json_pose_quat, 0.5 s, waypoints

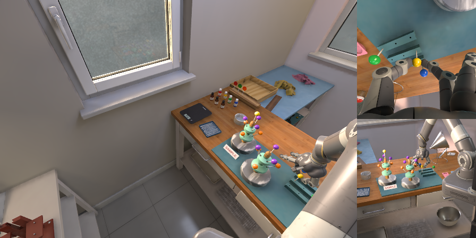R 606 -248 98, 14 -14 -98, 84 54 5, 19, tips 0 -22 175, 30 119 162, 0 21 178, -30 117 163. Base. Camera 16 188 872, 66 28 -70, 39 -92 0
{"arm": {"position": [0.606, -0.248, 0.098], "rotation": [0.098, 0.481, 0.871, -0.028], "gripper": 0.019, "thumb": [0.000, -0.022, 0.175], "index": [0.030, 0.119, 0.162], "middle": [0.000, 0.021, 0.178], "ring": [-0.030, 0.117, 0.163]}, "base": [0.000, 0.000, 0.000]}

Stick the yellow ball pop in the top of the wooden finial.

{"arm": {"position": [0.606, -0.248, 0.127], "gripper": 0.004, "thumb": [0.000, -0.010, 0.170], "index": [0.030, 0.103, 0.173], "middle": [0.000, 0.001, 0.169], "ring": [-0.030, 0.109, 0.169]}}
